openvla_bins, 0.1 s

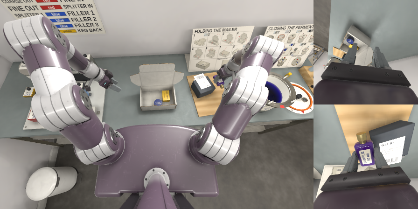R 417 -163 881, -2 31 95, -97 23 -10, 47. L -231 -106 764, 42 29 86, -48 -73 49, 50. Base. Head 0 66. Camera 867, 0 -40 -91

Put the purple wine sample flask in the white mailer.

107 136 124 129 129 130 113 128 128 128 128 128 128 135 128 128 128 128 128
